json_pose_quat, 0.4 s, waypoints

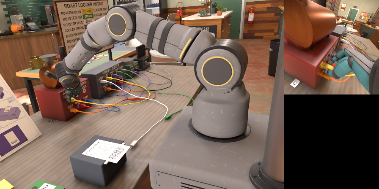R 681 -137 99, 52 -1 -85, 0 -100 1, 9, tips 10 25 104, 13 54 106, 6 38 53. Base. Camera 0 523 448, 43 -82 -37, -90 -43 -8
{"arm": {"position": [0.681, -0.137, 0.099], "rotation": [0.003, 0.962, 0.000, 0.273], "gripper": 0.009, "thumb": [0.010, 0.025, 0.104], "index": [0.013, 0.054, 0.106], "middle": [0.006, 0.038, 0.053]}, "base": [0.000, 0.000, 0.000]}

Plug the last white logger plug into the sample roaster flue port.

{"arm": {"position": [0.634, -0.134, 0.136], "rotation": [-0.001, 0.958, 0.036, 0.285], "gripper": 0.015, "thumb": [0.013, 0.020, 0.105], "index": [0.013, 0.058, 0.106], "middle": [0.005, 0.037, 0.062]}}
